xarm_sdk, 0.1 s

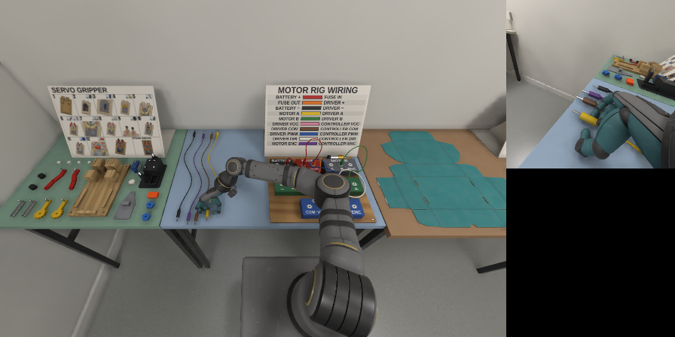R 348 321 -2, -52 1 -86, 2 100 0, 13, tips 14 22 90, 14 57 91, 5 37 62. Base. Head 0 52. Camera 15 159 701, 62 0 -79, 0 -100 0
arm.set_servo_cartesian([347.9, 320.6, -1.9, 180.0, -31.0, 179.1])
arm.set_gripper_position(132)
arm.move_thumb(14.5, 21.7, 90.1)
arm.move_index(14.3, 57.1, 91.1)
arm.move_middle(5.1, 36.6, 62.0)
base.move(0.0, 0.0, 0.0)
head.move(0.0, 52.0)

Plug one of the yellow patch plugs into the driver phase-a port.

arm.set_servo_cartesian([347.5, 320.3, -4.2, 180.1, -31.1, 179.0])
arm.set_gripper_position(93)
arm.move_thumb(14.5, 26.7, 90.1)
arm.move_index(14.3, 53.1, 91.1)
arm.move_middle(5.0, 36.6, 62.2)
